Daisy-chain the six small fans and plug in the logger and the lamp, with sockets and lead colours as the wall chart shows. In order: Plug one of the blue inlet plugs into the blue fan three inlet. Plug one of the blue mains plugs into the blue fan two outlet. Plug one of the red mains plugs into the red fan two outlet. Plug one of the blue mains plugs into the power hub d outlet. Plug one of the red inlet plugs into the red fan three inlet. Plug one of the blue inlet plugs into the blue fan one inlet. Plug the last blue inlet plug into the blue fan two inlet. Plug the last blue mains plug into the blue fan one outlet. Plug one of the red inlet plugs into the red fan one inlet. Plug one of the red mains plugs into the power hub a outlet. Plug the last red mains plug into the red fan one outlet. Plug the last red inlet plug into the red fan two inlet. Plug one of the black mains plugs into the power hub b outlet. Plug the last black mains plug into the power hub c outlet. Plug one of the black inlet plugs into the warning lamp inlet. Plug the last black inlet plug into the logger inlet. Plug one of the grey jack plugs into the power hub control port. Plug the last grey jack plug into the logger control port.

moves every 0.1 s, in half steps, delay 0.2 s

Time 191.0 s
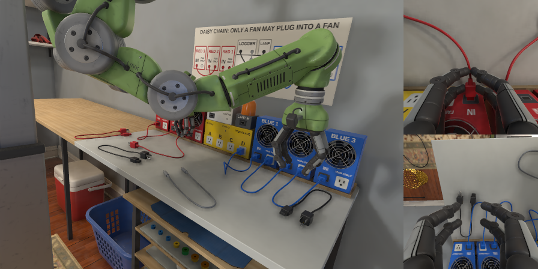C514 R563549382506600507424500565037t518474647i518527647m482526647r482474647e487515371 L485575525501600502426499568000t519506648i518491647m482484646r482516645e429515470

L504500507
hold
hold
hold
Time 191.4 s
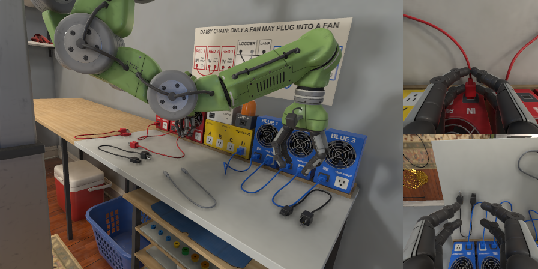C514 R563549382506600507424500565037t518474647i518527647m482526647r482474647e487515371 L485575526501600502426499568000t519506648i518491647m482484646r482516645e430514471

hold
L504500507
L506498510
L508498514
L511498514
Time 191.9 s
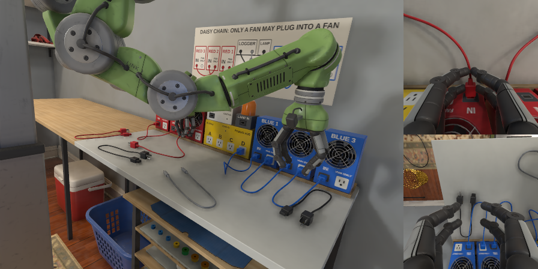C514 R563549382506600507424500565037t518474647i518527647m482526647r482474647e487515371 L486575526501600502426499568000t519506648i518491647m482484646r482516645e430514472

L512498516
L512500516
hold
hold
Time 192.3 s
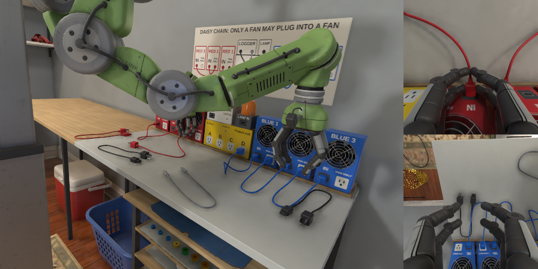C514 R563549381506600507424500565037t518474647i518527647m482526647r482474647e487515371 L487575527500600501426499568000t519506648i518491647m482484646r482516645e432512473

hold
hold
L504500507
L498498501
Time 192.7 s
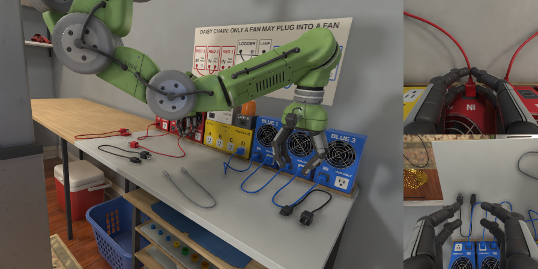C514 R562549381506600507424500565037t518474647i518527647m482526647r482474647e487515371 L487575527500600501426499567000t519506648i518491647m482484646r482516645e432512473

L496500498
L495500496
hold
hold
